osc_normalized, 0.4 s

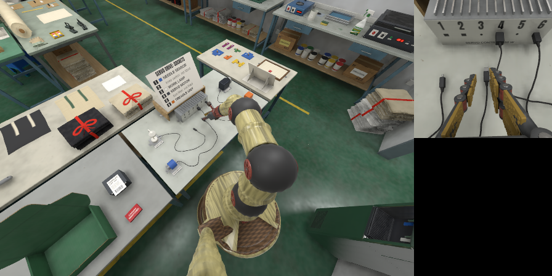R 701 -92 80, 54 26 -80, 44 -90 0, 28. Base. Camera 39 165 993, 45 -19 -87, -38 -93 0

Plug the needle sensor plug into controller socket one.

[0.064, 0.021, -0.184, 0.000, 0.000, 0.000, 0.65, 0.000, 0.000, 0.000]
